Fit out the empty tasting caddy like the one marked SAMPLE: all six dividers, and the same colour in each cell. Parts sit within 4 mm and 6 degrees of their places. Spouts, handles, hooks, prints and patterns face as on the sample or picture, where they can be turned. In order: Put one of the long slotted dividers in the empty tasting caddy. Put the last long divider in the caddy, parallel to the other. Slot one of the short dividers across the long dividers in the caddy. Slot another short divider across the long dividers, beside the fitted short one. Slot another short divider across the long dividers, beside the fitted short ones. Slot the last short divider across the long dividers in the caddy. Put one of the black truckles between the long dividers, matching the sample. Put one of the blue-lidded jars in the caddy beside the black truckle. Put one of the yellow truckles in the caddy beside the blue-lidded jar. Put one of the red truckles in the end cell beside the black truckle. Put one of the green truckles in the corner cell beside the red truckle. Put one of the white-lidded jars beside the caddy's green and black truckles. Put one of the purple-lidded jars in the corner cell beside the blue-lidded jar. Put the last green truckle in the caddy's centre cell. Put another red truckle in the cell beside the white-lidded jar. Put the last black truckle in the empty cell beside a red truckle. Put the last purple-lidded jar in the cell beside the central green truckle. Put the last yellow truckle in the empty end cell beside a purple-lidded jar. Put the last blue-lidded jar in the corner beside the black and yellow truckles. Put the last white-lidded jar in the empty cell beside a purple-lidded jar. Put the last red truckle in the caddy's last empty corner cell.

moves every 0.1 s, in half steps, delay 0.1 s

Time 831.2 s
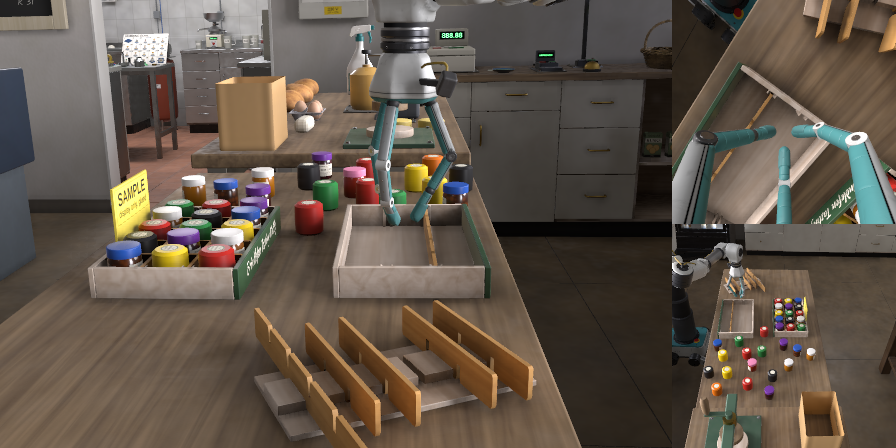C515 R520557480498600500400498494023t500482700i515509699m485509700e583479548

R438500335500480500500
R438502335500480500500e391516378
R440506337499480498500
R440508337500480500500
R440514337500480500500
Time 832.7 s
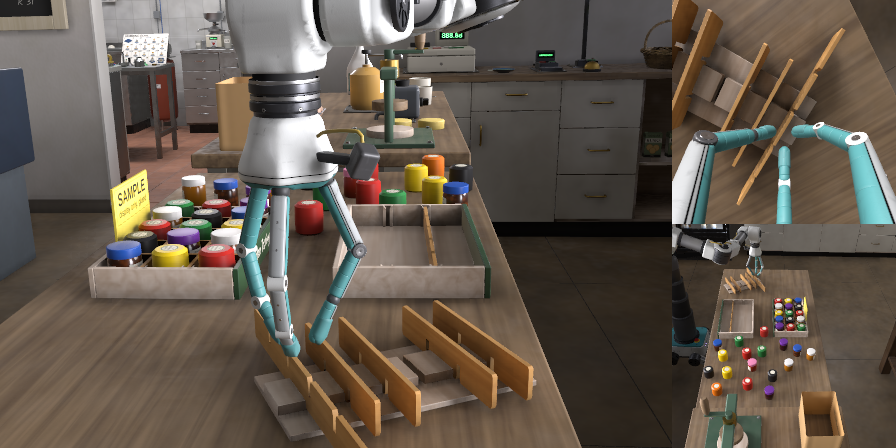C515 R492565407500600500407500464023t500482700i515509699m485509700e542487484

R501518497
R501536497
R501552497
R502556499t500503500i498498500m502498500
R502542499t500505500i496497500m504497500
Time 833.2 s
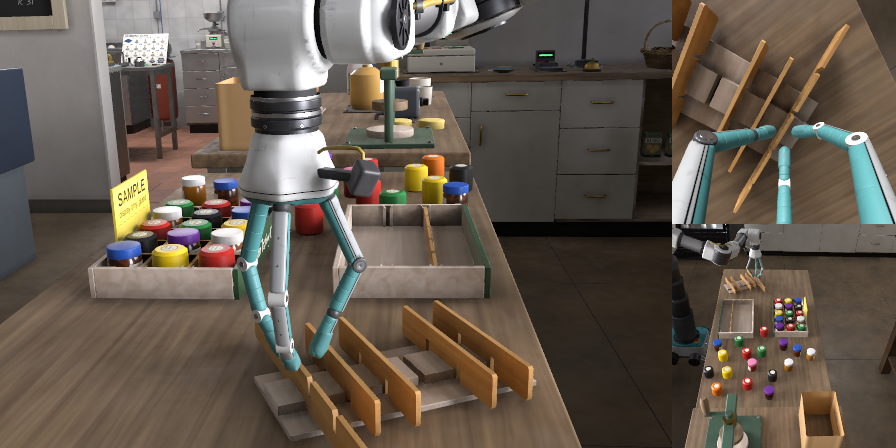C515 R492570407500600500407500464023t500482700i515509699m485509700e543489483

R503526497t500505500m504497500
Rt500505500i496498500m504497500
Rt500505500i496498500m504497500
Rt500505500i496498500m505497500
Rt500501500i496497500m505497500
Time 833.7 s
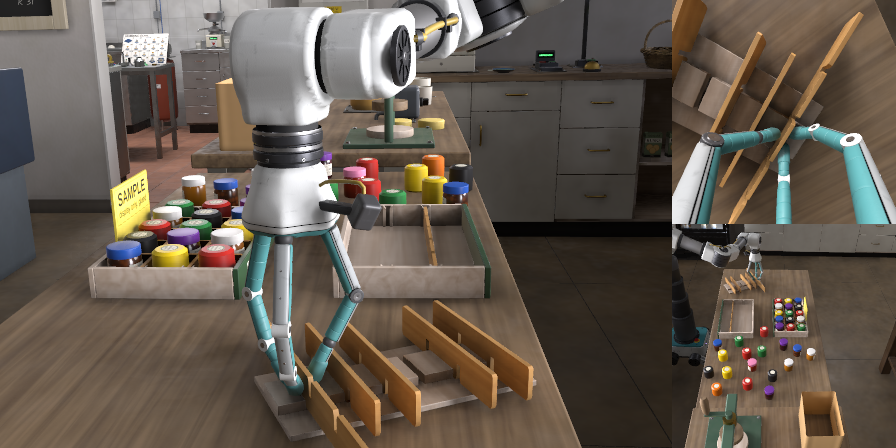C515 R492575407500600500407500464010t500489700i510506700m490506700e544492482

Ri500499500m505497500
Rm505496499
R502496499t500512496i489493495m511493495
R502484499t500526489i470482484m529482483
R502464499t500539480i456474471m543474470
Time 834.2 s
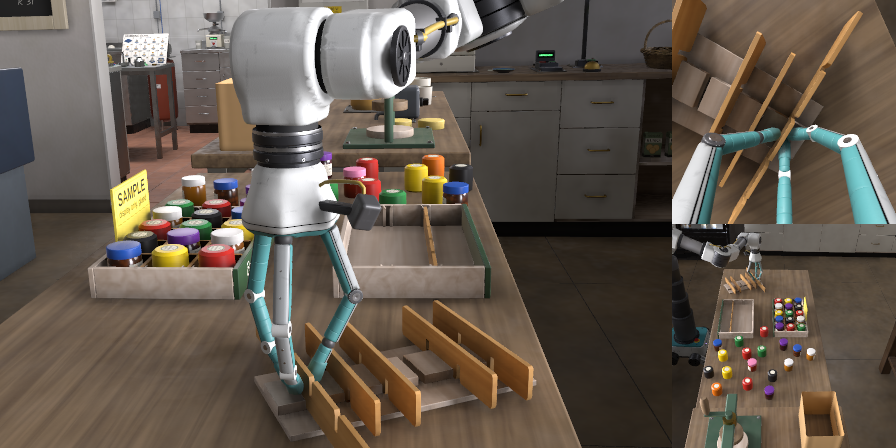C515 R492575407500600500407500464004t500489700i507504699m496504700e544492482

R503428501t500540479i456473469m545472467e490466516
R506400511t500538480i456473469e485448526
R512392542500504500500
R520404580500510500500
R531434620500514500500
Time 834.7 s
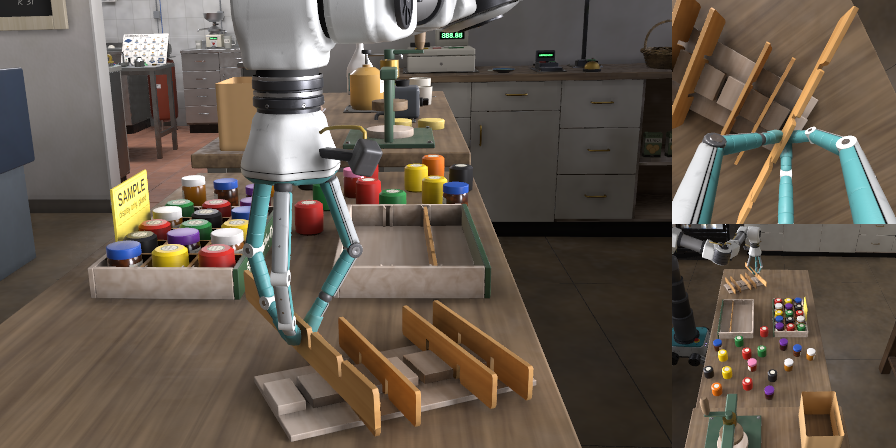C515 R492562409500600500407500464000t500493698i504504698m498505699e543485487

R539460645500518500500
R542482661500518500500
R544492667499520498500e573494645
R544496667501520497500e581492638
R544496667501520497500e587486629
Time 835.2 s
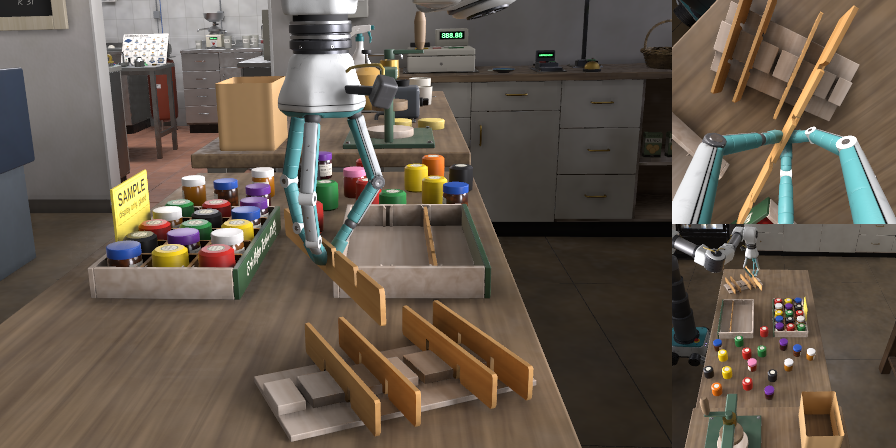C515 R499554437499600499403499475000t500493698i504504698m498505699e552483514

R544498667502520499500e595484623
R544500667502520499500e601482616
R544504667502520499500e607480608
R544506667502520499500
R544508667502520499500
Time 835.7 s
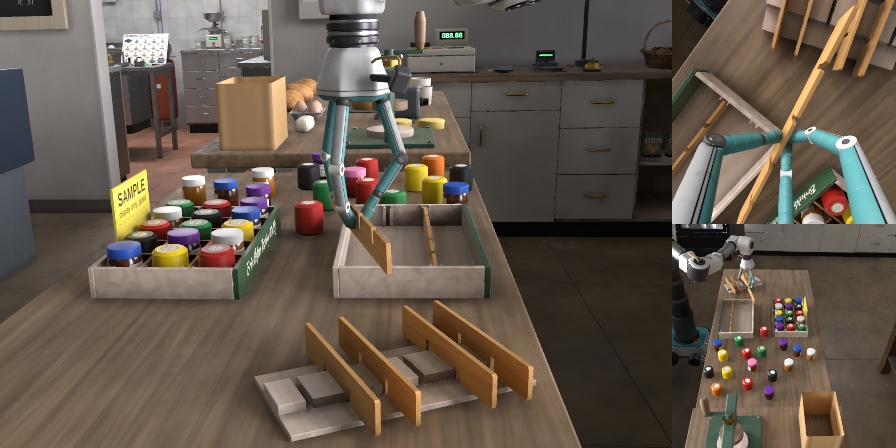C515 R507554471499600500401499488000t500493698i504504698m498505699e571480538

R544512667502520499500
R542516659501520497500
R539522645499518498500
R529518613500514500500
R522516579503510501500
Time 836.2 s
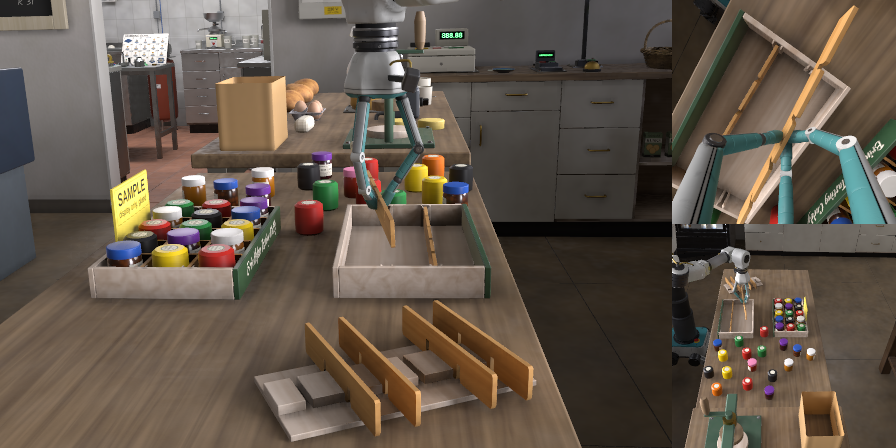C515 R515557504500600500400500502000t500493698i504504698m498505699e592476553

R512508544503506501500
hold
hold
hold
hold
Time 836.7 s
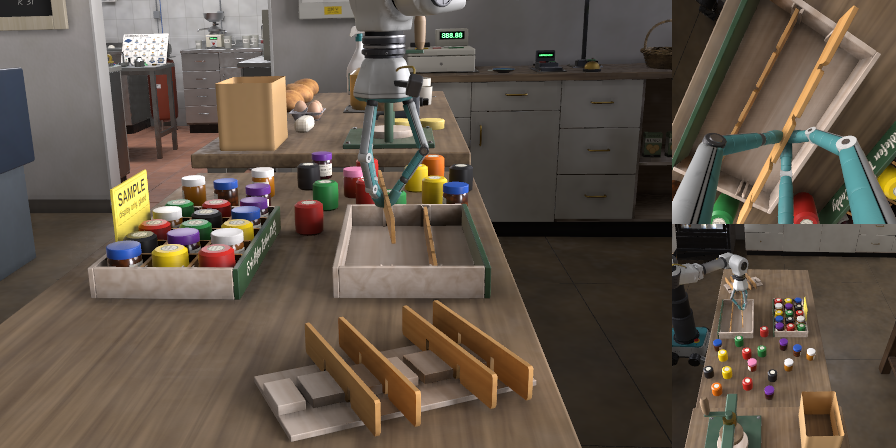C515 R518560514500600500400500506000t500493698i504504698m498505699e599475556

R504506499503504503500
R506514498504510505500
R508520499504512507500
R506522498504510507500e509502503
R504520499504506505500
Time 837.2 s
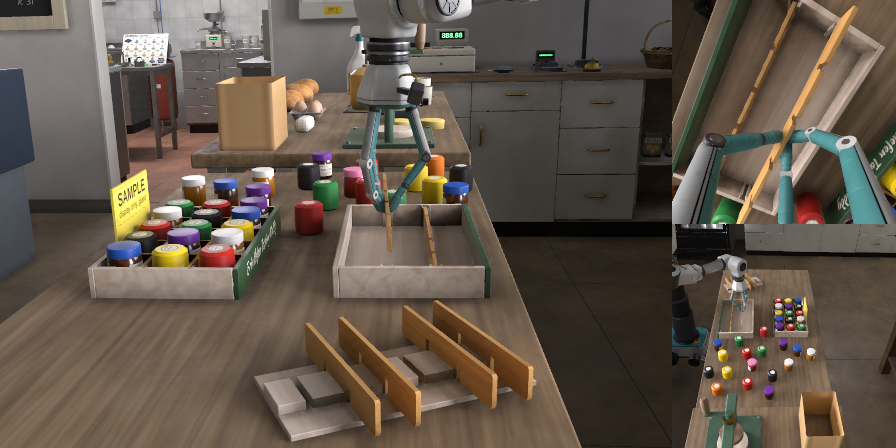C515 R518562515497600502401497511000t500493698i504504698m498505699e600476557

R503516497
R501514497503502501500
R501512497
R503512495
R502512493
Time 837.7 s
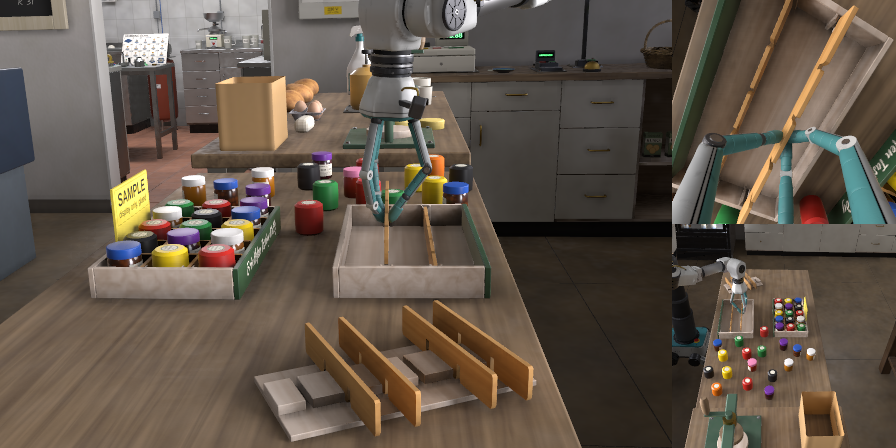C515 R518566515496600504401495513000t500493698i504504698m498505699e600477557

R502512493
R503514495
R501516497498500501500
R502520499496500501500
R503524501494500502500
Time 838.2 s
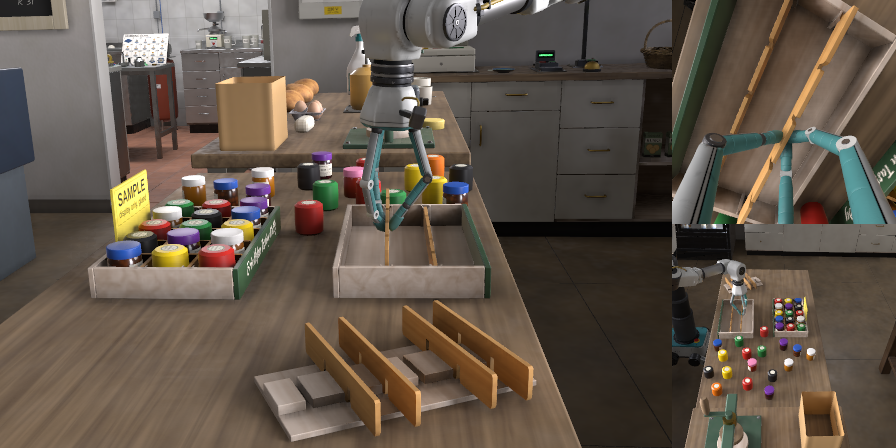C515 R518569514496600504401495513000t500493698i504504698m498505699e599478556

R503526501
R503526501496500501500
R502522499t500528487i465479479m534478478
R501516497t500510496i487492494m512492494
R501510497t500499500i501500500m499500500
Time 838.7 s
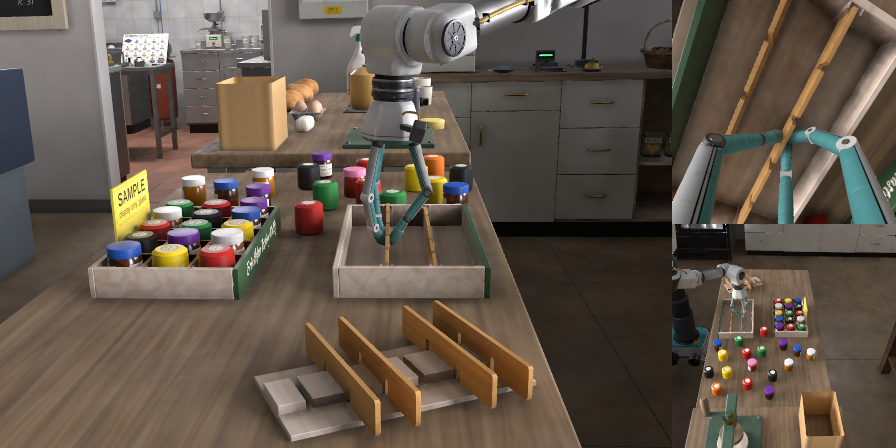C515 R518575515495600501401495513000t500493698i504504698m498505699e600480556

Rt500499500i501500500m499500500
Rt500499500i501501500m499501500
R501500497t500499500i501501500m499501500
Rt500495500i505502500m494502500
Rt500490500i507503500m491503500
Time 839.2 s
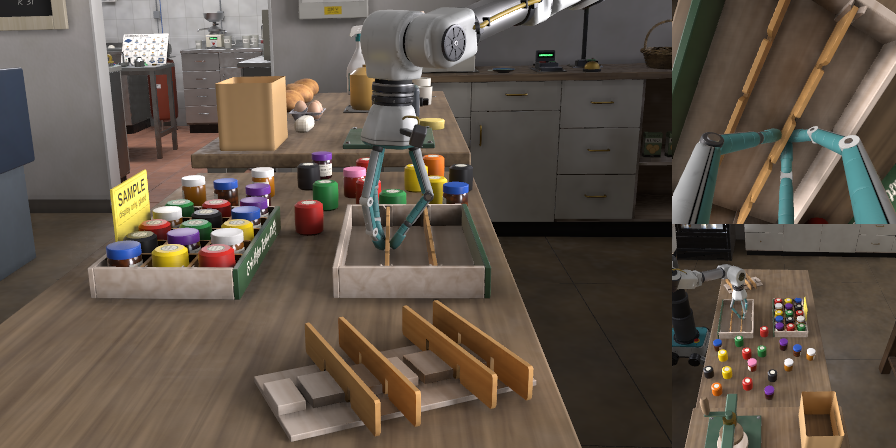C515 R518576514495600501401495513006t500490698i507506699m495507699e600480556

Rt500491501i507502501m491502500
Rt500497501m494501500
hold
R499494498i501500500
R497490499
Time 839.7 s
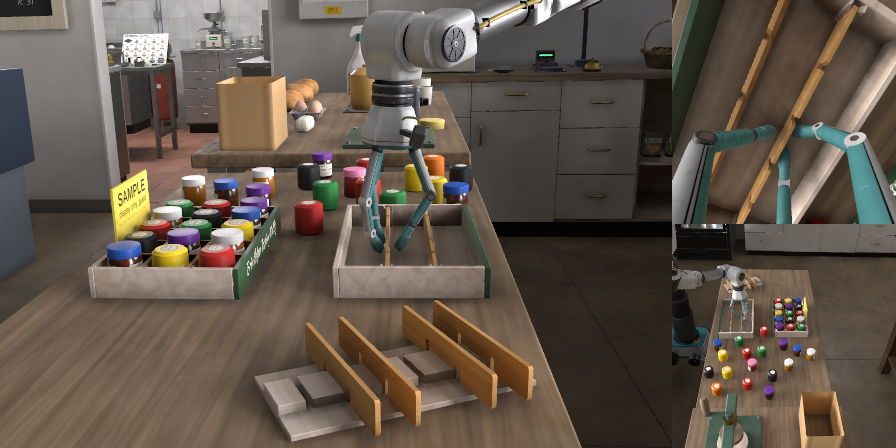C515 R518576514495600501401495513022t500482699i514509700m485509699e600480556

R497484499
R499476498
R501466497
R503452495
R505428482499498498500
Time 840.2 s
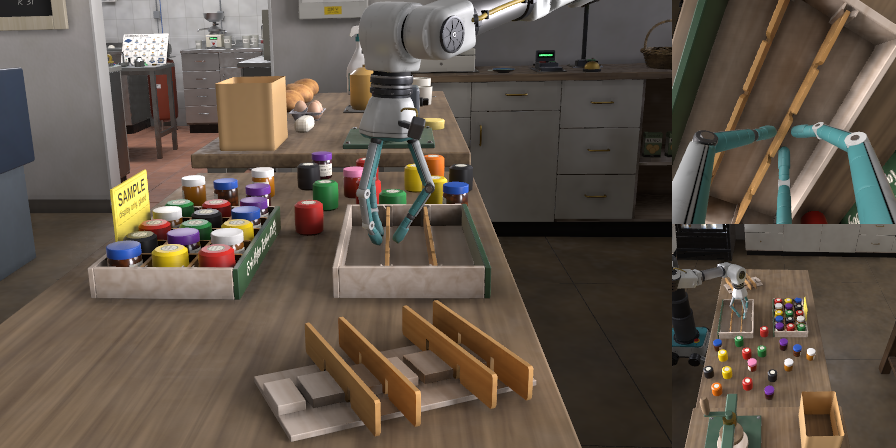C515 R518572515495600501401495513022t500482699i515509700m485509699e600479556

R508410460499494498500
R517414417501486497500e478480497
R527434376501480497500e457492485
R535460343501474497500
R536480328501472496500
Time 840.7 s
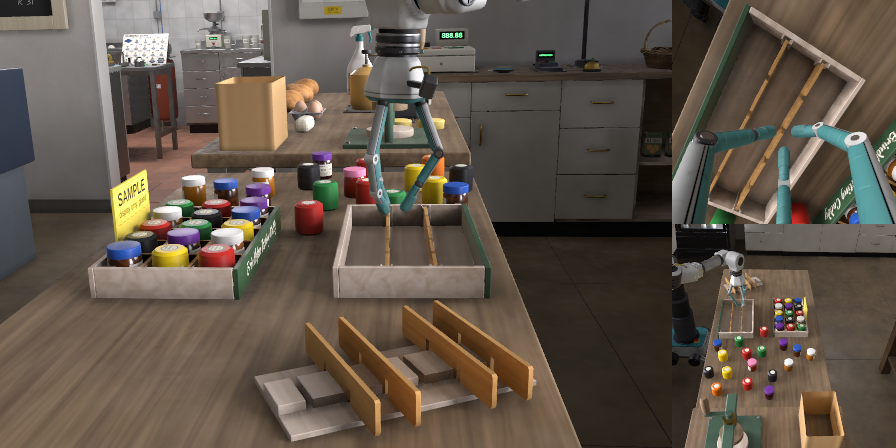C515 R520558501496600500400496506022t500482699i515509700m485509699e598476556

R539492323501472496500
R538496321501472496500
R538502321501470497500e404536426
R538506319499470498500
R539512319499470498500
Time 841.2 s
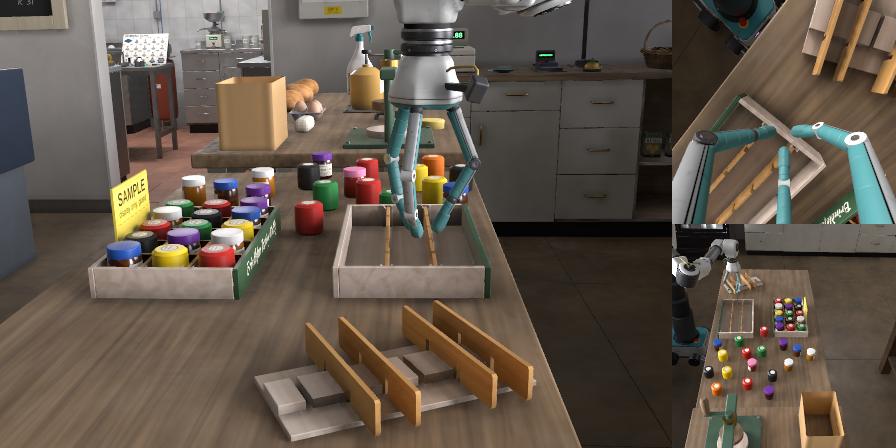C515 R528557467498600501401498486022t500482699i515509700m485509699e580482545

R539518323499472496500
R537524330499472496500
R534530346499474498500
R529528377499480498500
R522524413500486500500e469522437
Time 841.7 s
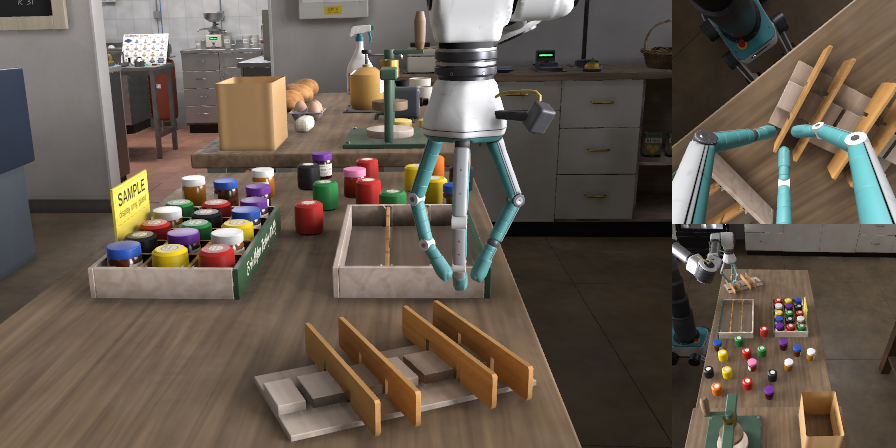C515 R534562433500600501405500467022t500482699i515509700m485509699e561491523

R513514449
hold
hold
hold
hold
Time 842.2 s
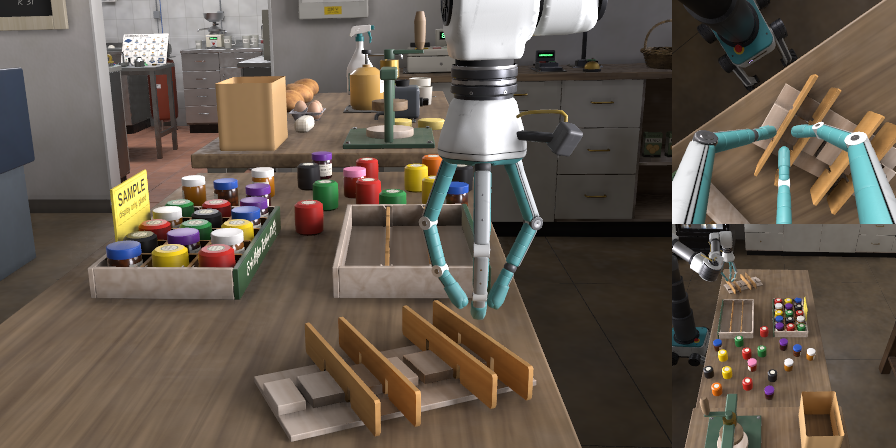C515 R536564425500600501407500463022t500482699i515509700m485509699e557494514

R501514497
R501532497498500501500
R501548497
R501554497t500502500i497499500m502498500
R502542499t500505500i495497500m504497500
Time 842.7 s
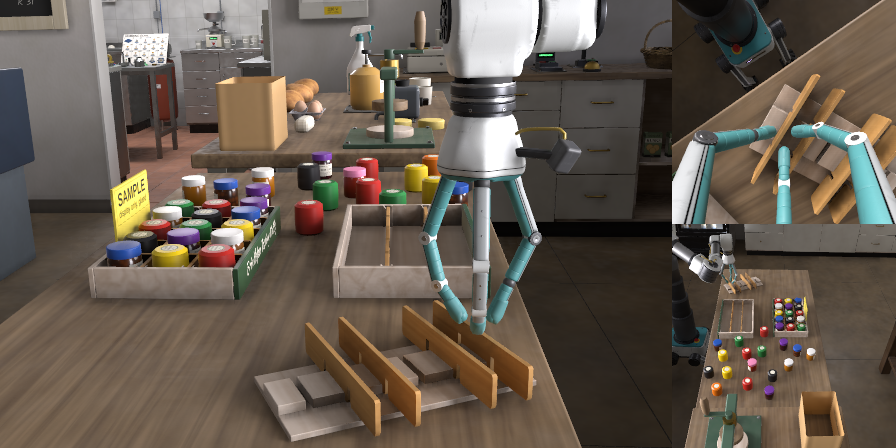C515 R536569425500600500407500463022t500482699i515509700m485509699e558496514

R501524497
R501510497t500505500i495497500m504498500
Rt500505500i495497500m504498500
Rt500505500i495497500m504498500
Rt500501500i500499500m504498500
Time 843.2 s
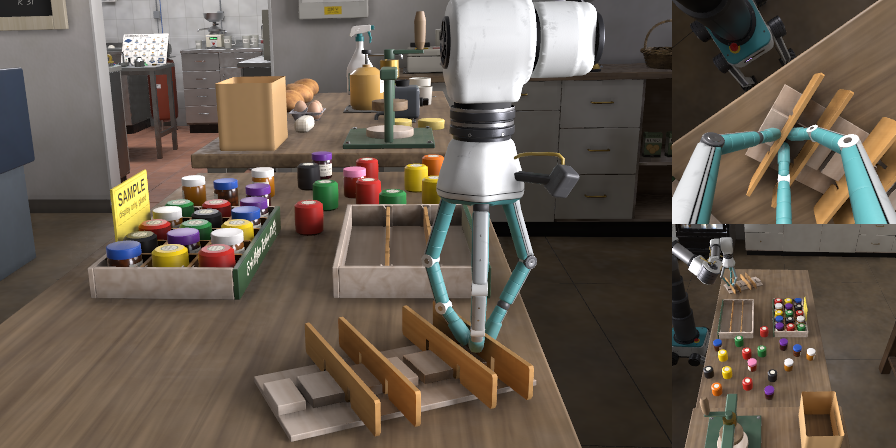C515 R536574425500600500407500463008t500489700i508505700m491506700e559499513

Rt500499500m505497500
hold
R501496497m505496500
R501482497t500516494i482489491m517490491
R502462499t500530486i464480479m533480479
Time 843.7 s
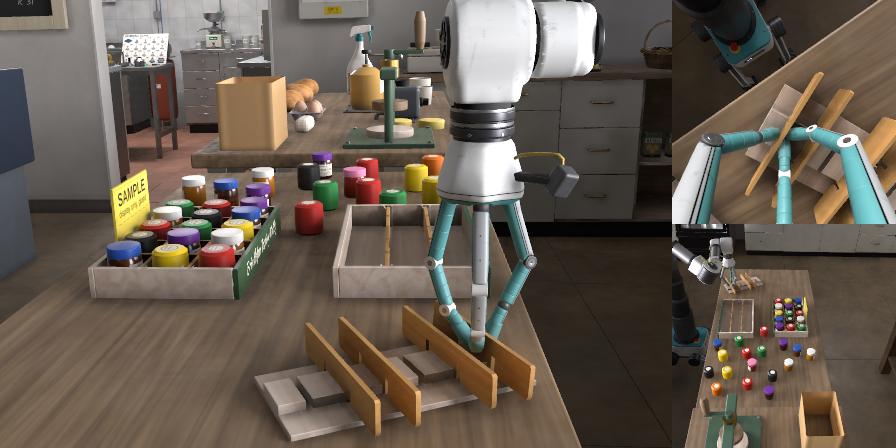C515 R536574425500600500407500463005t500488700i508504700m496503700e559499513

R501430502500498500500t500541478i453473467m545473466
R500404513500496500500t500539480i454474469
R497402547500486500500t500537481m543472468
R495416588500474500500m542472468e526430584
R494444628502462499500
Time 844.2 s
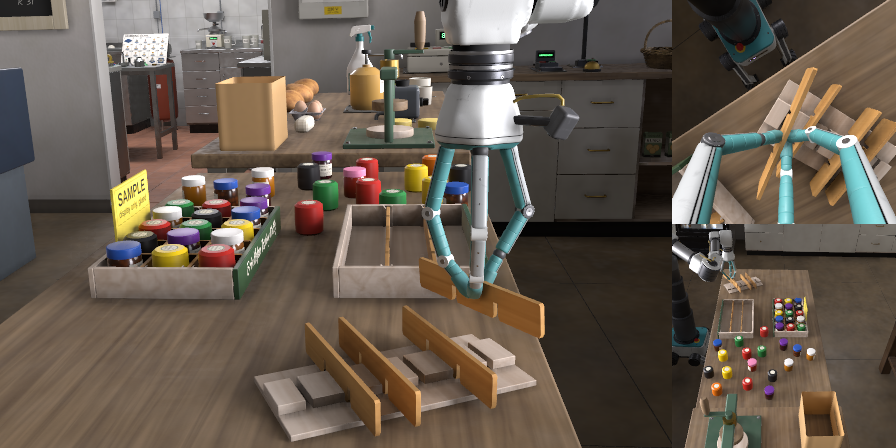C515 R536560429500600499409499459000t500493697i505504698m499504698e558493516

R492466654502456499500
R492484669501452497500
R490492674500450500500
R490496676500448500500
R490498674502448499500
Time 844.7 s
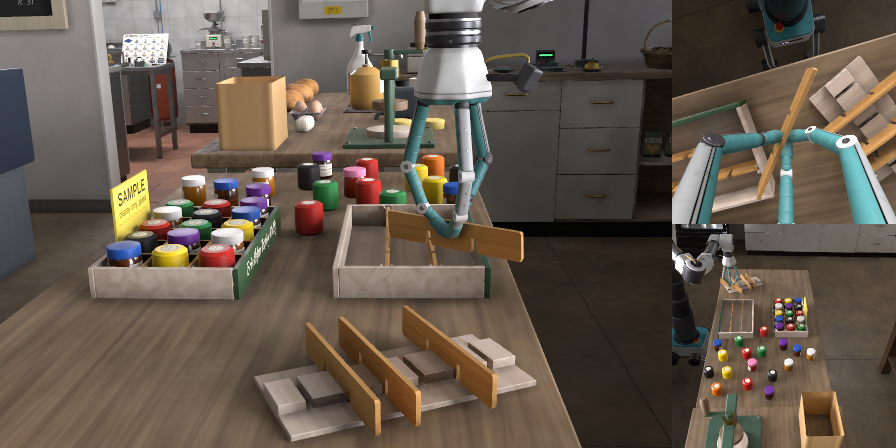C515 R533554460500600499425500434000t500493697i505504698m499504698e573481540

R490498674502448499500
R490500674502448499500
R490502674503448501500e610450561
R488504676503448501500
R488508676503446501500
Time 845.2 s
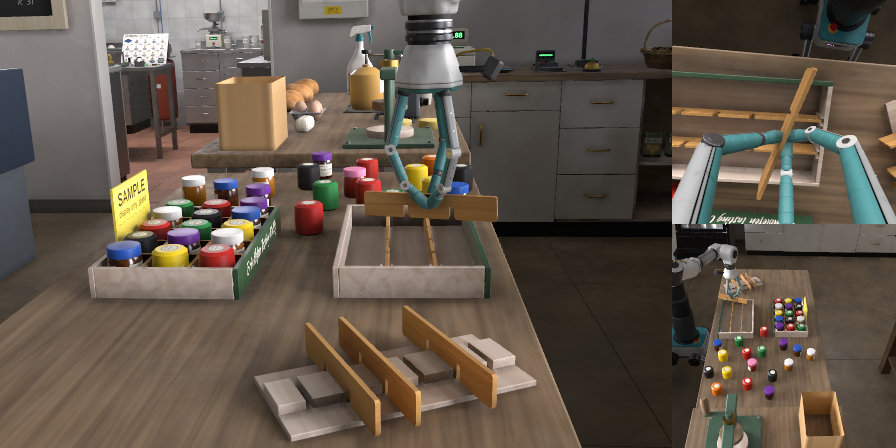C515 R531555495500600500453500412000t500493697i505504698m499504698e596472556

R490512674502448499500
R491516665500450500500
R492518650500454500500
R494516618503464501500
R495514582503474501500
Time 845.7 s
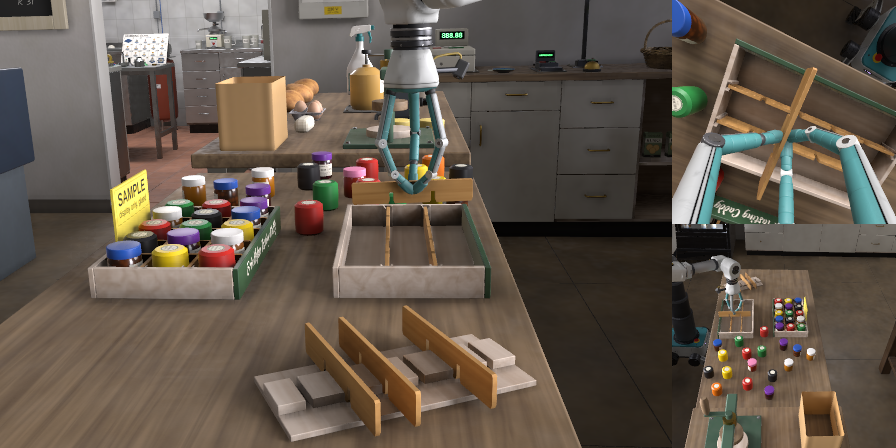C515 R529558528501600499485500401000t500493697i505504698m499504698e611467562

R499508547
hold
R502500506
hold
hold
hold
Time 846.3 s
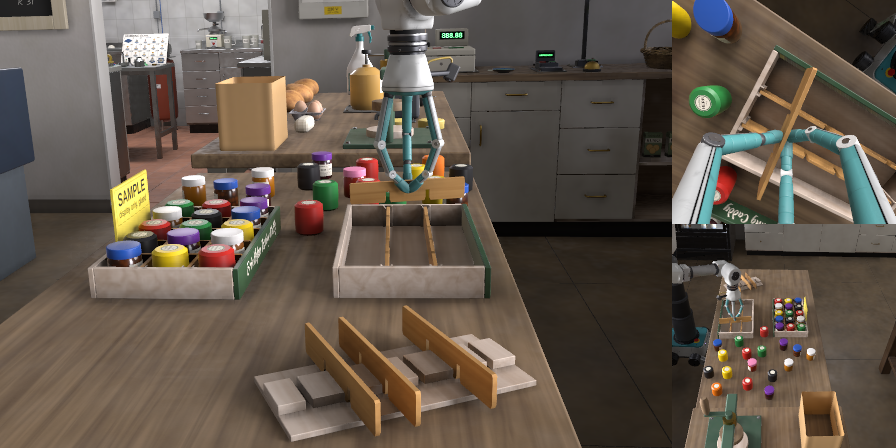C515 R528560537500600501493501400000t500493697i505504698m499504698e614466562

R501500497497506503500
R502504499492514507500
R502506499489520510500
R504508501489522510500
R502508499490516508500
R502508499493512504500
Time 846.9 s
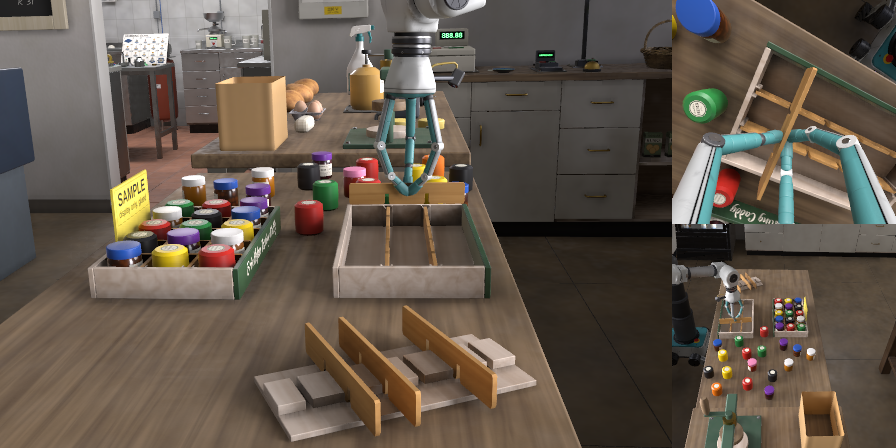C515 R528561537496600496485495401000t500493697i505504698m499504698e617466563

R502510499497506503500
R503510497499502504500
R503512497
R503512497
R503512497
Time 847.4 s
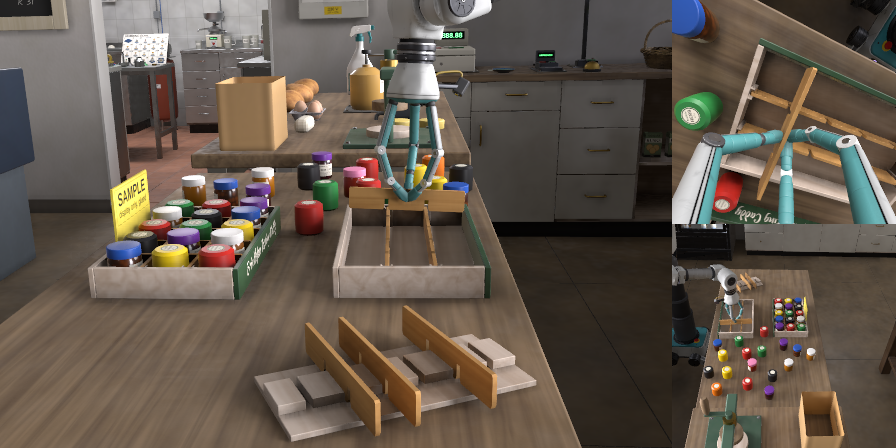C515 R528564537493600493480492402000t500493697i505504698m499504698e619466563

R505512496
R505512496
R504514499
R501516497499500498500
R499520498500500494500
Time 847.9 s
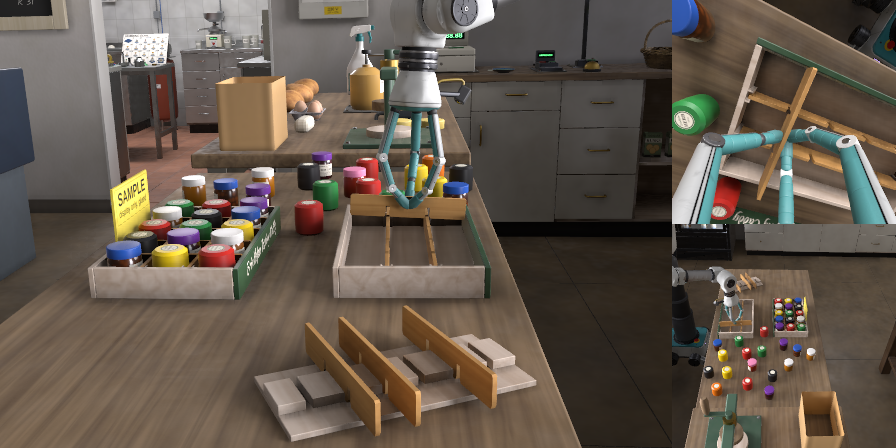C515 R528567537492599493480492402000t500493697i505504698m499504698e619467563

R497524499499500492500
R497526499499500492500
R499524498500500494500
R501522497t500527487i464479479m533478478
R501516497t500510496i487492494m512492494
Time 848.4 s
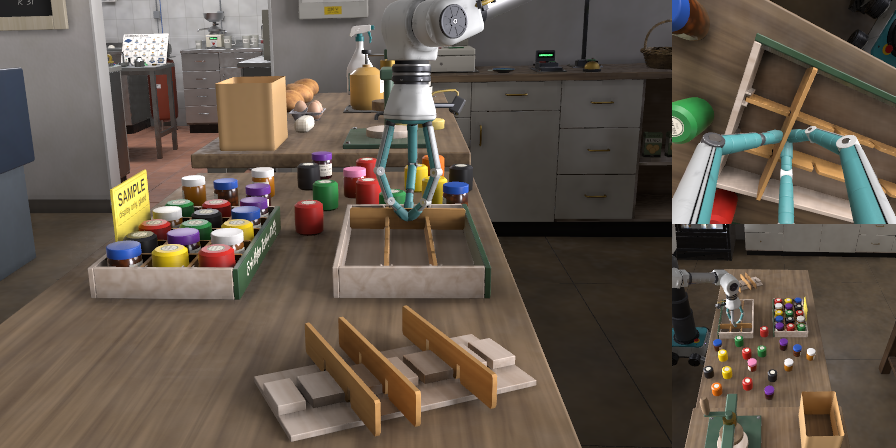C515 R528572537497600493480492402000t500493697i505504698m499504698e615469562

R501510497t500499500i500500501m499500500
Rt500499500i501501500m499501500
R501500497t500499500i501501500m499501500
Rt500499499i501501499m499500499
Rt500497499i502501499m498501499
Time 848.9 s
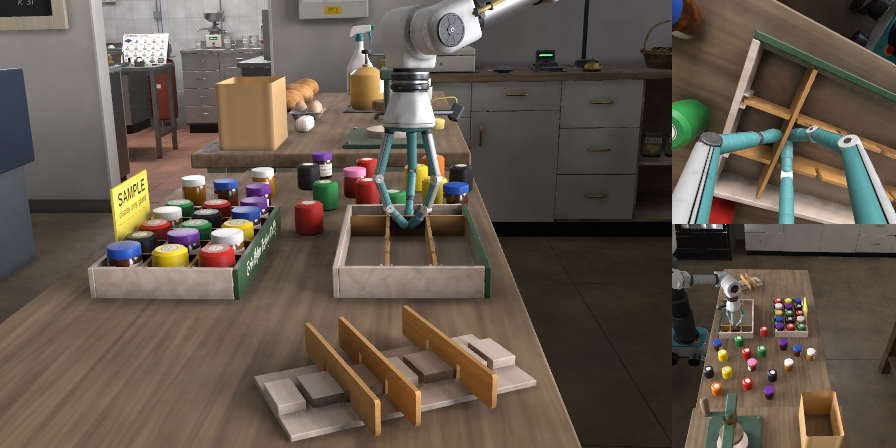C515 R528574537498600493480492402005t500490698i508505699m497506699e614470562

Rt500497500m498501500
Rm498501500
Rt500500501i502501501m497500501
R501494496t500500501i503501501m494501500
R502490493t500497501i505502501m491502500
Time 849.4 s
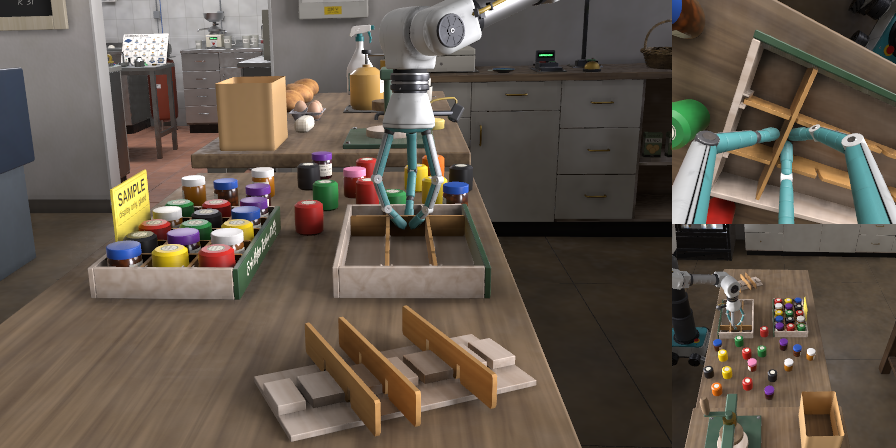C515 R528575537498600493480492402010t500487698i510507698m493507699e614470562

R502484493t500496501m493502500
R503478495t500496501i503502501m495501501
R501466497e503482503
R501454496500502500500
R501434483500504500500i501500500
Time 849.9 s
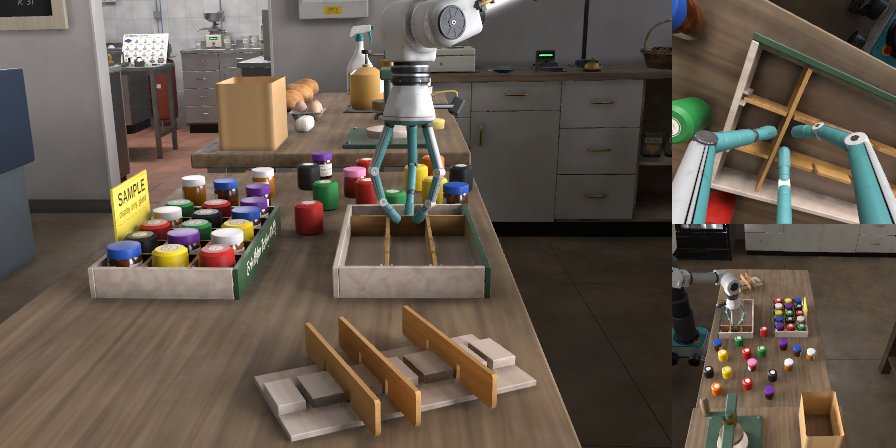C515 R528571536498600493480492402022t500483699i515509700m484509700e615469562

R503418463501510497500
R502420422501518497500
R501438380501528497500
R500462346501536497500
R501480331503542495500
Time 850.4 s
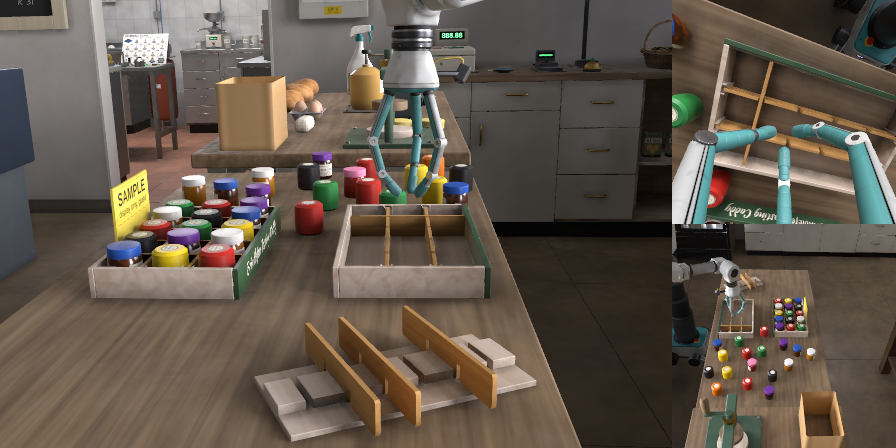C515 R528558524498600494469493405023t500483699i516509700m484509700e614466562

R501492323503542495500e415526473
R500496321501544496500
R500498321501544497500
R502498320501544497500
R502500320501544497500
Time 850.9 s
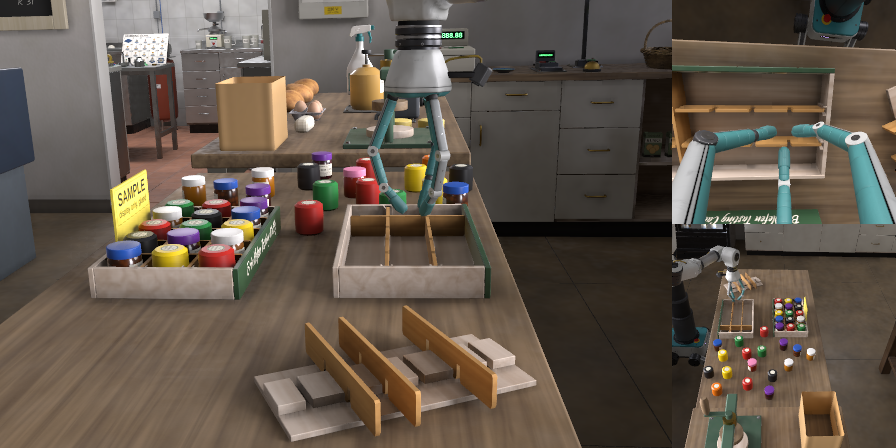C515 R527557490499600496443496418023t500483699i516509700m484509700e596472556

R502502320501544497500
R503504322503544497500e386546409
R503508322504544499500e385544394
R501512323504544499500e392546384
R501518325502544499500e402548374
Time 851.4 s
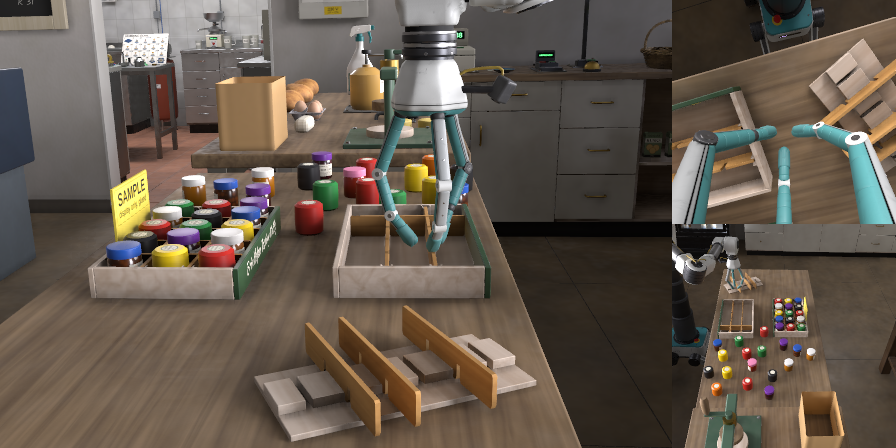C515 R527558455500600498421499438023t500483699i516509700m484509700e572481539

R502524333502542499500
R503528348502538499500
R503526381500528500500
R502520415501520502500
R501512453
